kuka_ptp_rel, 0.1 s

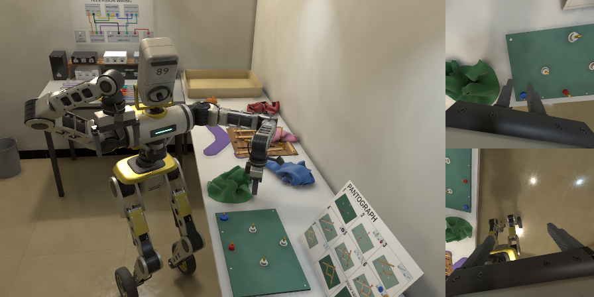R joints 158 49 -116 93 -46 115 -136, 330 -268 422, 0 0 -100, 0 -100 0, 110. L joints 86 47 -76 100 -91 102 -83, 454 214 144, 0 0 -100, 69 -72 0, 28. Torso joints 332. Base. Camera 1281 -598 999, -68 53 -51, 59 81 5

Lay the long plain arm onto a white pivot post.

L: PTP_REL {A1 -0.59, A2 4.49, A3 0.66, A4 2.63, A5 0.34, A6 -0.16, A7 2.31}
